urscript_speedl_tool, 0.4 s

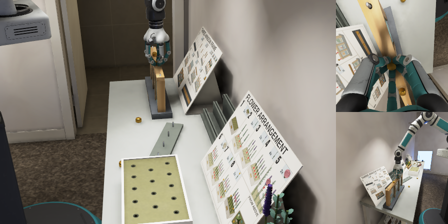R -58 585 1629, 0 100 0, -42 0 91, 19, tips 0 -18 146, 16 -6 147, 11 13 147, -10 14 147, -18 -5 146. Base. Camera 784, -1 45 89, 100 2 0

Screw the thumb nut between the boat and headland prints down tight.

speedl(in_tool([0.000, 0.000, 0.000, -0.01, 0.00, 1.99]), a=5)
rq_move(249)
set_thumb([0.000, 0.000, 0.000])
set_index([0.000, 0.000, 0.000])
set_middle([0.000, 0.000, 0.000])
set_ring([0.000, 0.000, 0.000])
set_little([0.000, 0.000, 0.000])
set_base([0.000, 0.000, 0.000])
